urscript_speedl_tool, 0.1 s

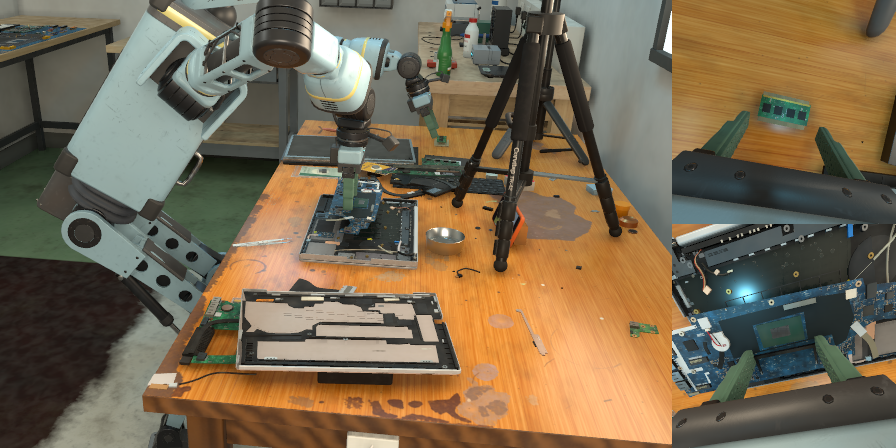R 45 534 1382, -1 100 0, -13 0 -99, 76. L 314 554 2020, 42 91 -6, -15 0 -99, 84. Base. Camera 597, 1 40 92, 100 -3 0

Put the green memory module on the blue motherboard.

speedl(in_tool([0.000, 0.000, 0.000, 0.00, 0.00, 0.00]), a=5) # right
rq_move(116) # right
speedl(in_tool([0.002, -0.002, 0.062, 0.04, 0.00, -0.02]), a=5) # left
rq_move(59) # left
set_base([0.000, 0.000, 0.00])
